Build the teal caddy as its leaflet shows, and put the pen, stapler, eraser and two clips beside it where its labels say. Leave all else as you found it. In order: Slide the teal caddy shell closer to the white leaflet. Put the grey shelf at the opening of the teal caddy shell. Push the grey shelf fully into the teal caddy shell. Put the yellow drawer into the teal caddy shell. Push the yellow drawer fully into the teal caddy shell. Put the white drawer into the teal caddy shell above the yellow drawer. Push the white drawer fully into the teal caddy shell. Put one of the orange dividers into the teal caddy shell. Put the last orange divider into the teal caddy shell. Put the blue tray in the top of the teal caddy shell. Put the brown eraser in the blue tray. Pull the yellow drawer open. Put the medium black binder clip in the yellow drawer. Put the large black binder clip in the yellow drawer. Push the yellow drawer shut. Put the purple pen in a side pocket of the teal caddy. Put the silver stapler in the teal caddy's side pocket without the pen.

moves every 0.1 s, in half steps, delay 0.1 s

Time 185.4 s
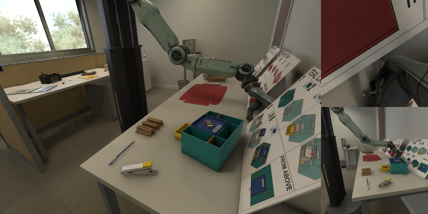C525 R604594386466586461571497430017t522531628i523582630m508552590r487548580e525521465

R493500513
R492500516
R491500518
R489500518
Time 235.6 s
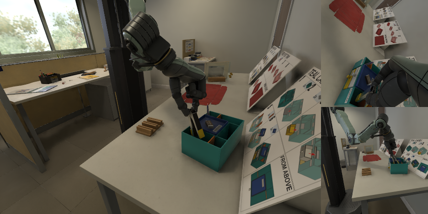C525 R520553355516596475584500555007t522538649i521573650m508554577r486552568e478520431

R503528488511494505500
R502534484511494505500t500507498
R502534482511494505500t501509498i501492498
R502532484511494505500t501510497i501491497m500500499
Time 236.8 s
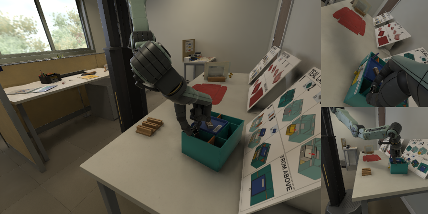C525 R521567349511599495581494559005t522539648i521573650m508554576r486552567e481504414

Rt500505499i501495499
Rt500504499i500496499
Rt500502499i500498499
Rt500500499i500499500
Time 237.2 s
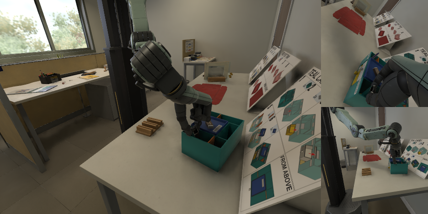C525 R521568349511599495581494559007t521538648i521574650m508554576r486552567e481504415

Rt500499500i500500499
hold
Rt500499501i500501500
Rt500497500i499503500
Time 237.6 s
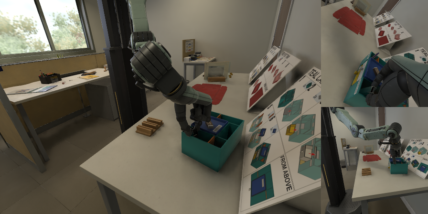C525 R521568349511599495581494559009t521537649i521575650m508554576r486552567e481504415

Rt500496500i499503500
Ri500502500
hold
Rt500501500i500501500m500500502r500498504
Rt499500500m500498508r500497507
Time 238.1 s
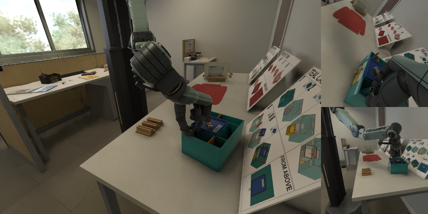C525 R521568349511599495581494559013t521533648i521578650m508554576r486551568e481504415

R500500500m500499506r500498509
Rt499500500m500497506r500499507
R500498500m500498505
R500490500t499500500r500500503
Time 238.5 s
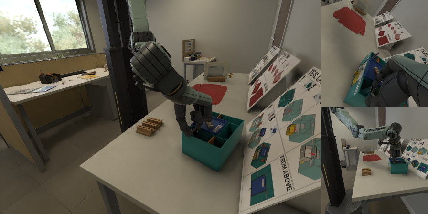C525 R521568349511599495581494559012t520533648i521579650m508551584r487548577e481504415

R500480502m500500503
R500470502m499501502
R498464501
R498464500m500501502
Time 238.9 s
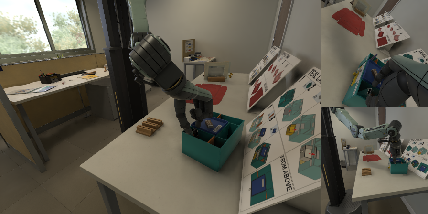C525 R521563349511599495581495559012t520533648i521579650m508551588r487548580e481505415

R498468500m500501502
R498482500
R500494500
Rm500501500
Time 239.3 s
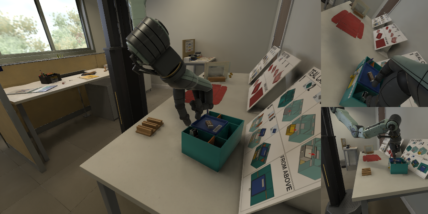C525 R520557349511599495581494559013t520533648i521579650m508552590r487548580e481505415

hold
R498500501t500498500i499502500
R491494510493500496500t500494500i499506500
R483490518484502490500t500491500i499509500
R477486525477504486500t500489500i499511500
